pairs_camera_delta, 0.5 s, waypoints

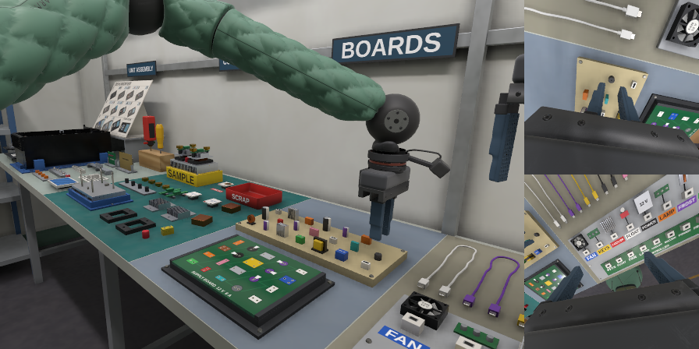R 295 8 318, -2 97 23, 49 21 -85, 110. L 223 106 626, -2 97 23, -70 15 -70, 24. Camera 308, 1 -97 -23

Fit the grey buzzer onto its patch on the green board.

R: position x=+0 y=+0 z=+0 | L: position x=+1 y=+29 z=+7 rotation rx=-0.1 ry=+0.1 rz=-0.2
